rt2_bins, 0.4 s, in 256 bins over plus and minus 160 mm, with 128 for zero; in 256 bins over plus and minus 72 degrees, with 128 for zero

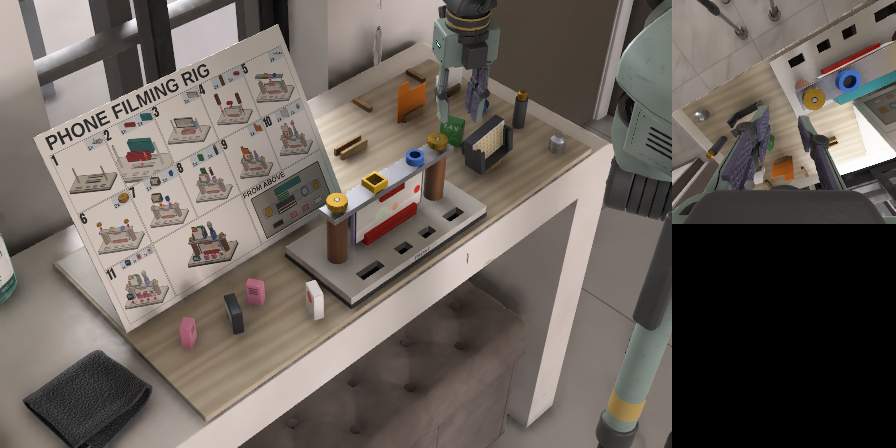R 549 28 179, 0 0 -100, 43 90 0, 37. Base. Camera -235 953 1039, 56 -48 -68, -65 -76 0

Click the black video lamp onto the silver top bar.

0 130 110 126 128 128 178 176 128 128 128
